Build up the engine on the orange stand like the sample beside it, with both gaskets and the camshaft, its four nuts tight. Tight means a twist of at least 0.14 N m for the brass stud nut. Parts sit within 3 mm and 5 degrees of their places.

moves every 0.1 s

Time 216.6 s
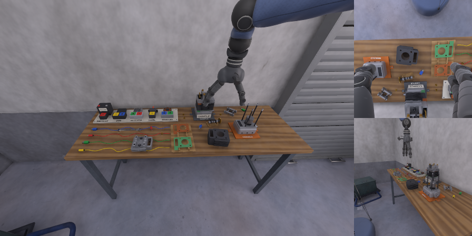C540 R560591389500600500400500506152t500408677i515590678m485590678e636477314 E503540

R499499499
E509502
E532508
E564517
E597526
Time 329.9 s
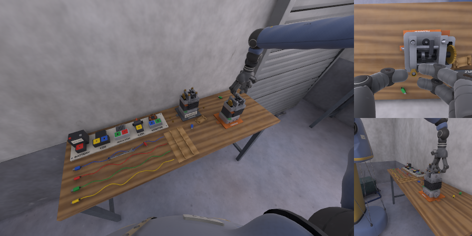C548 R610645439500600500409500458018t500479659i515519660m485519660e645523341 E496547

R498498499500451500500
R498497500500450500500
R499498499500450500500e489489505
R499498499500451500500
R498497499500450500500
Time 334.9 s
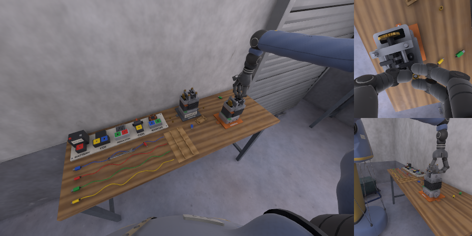C548 R609648437500600500492500600000t500488658i515506659m485508658e652544339 E496547

R495498500500547499500
R495497501501546500500
R496497501501542500500e496495503
R497498500500535500500e493483505
R497497500500521500500e494486504
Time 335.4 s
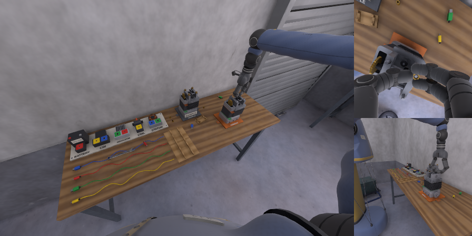C548 R608647437500600500571500571000t500489657i515505658m485509659e651542340 E496547

hold
Rt500504499m500497499
R499498500
Rt500503499
R499497500t500500499i500502501m500499500
Rt500495500i500508501m500505500e496495503
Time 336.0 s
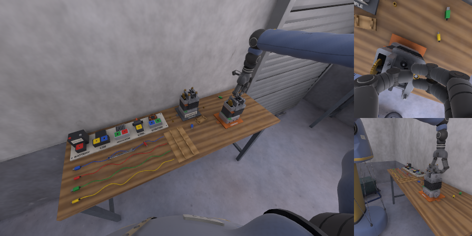C548 R608647438500600500572500569000t500489658i515506658m485510659e651540340 E496547

R499496500t500491501i500513501m500509500
R499495500500498499500t500491502i500513502m500509501
R500496500500488500500t500494501i500510501m500508501
R500496499500474500500i500504501m500504501
R500496498500463500500i500501500m500501500
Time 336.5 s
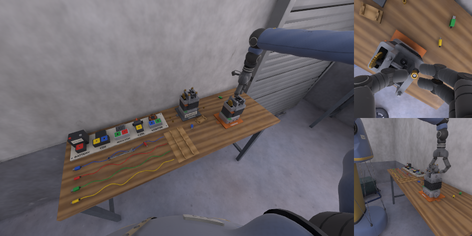C548 R608646438500600500551500586018t500479659i515520660m485520660e650537340 E496547

R500496498500456500500i500499500e496492502
R500497498500454500500e495491503
R499497499500453500500
R500498499500453500500e495493503
R501498499500452500500
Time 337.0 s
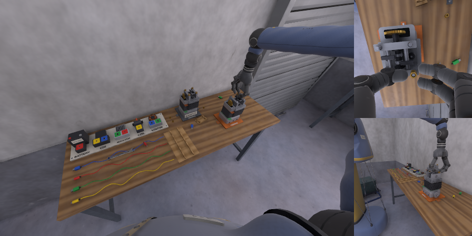C548 R609645438500600500474500596018t500479659i515519660m485520660e649532340 E496547

R500498499500452500500
R500498499500452500500e493490504
R499498500500451500500
R499497499500451500500
R499498500500451500500e491490505
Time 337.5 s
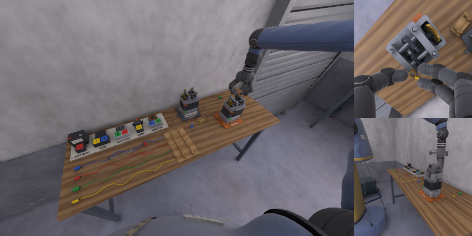C548 R609645438500600500404500527018t500479659i515519660m485520660e647526340 E496547

R500498500500451500500
R499497500500451500500
R499499499500451499500
R499498500500452499500e489489505
R498498500500451500500
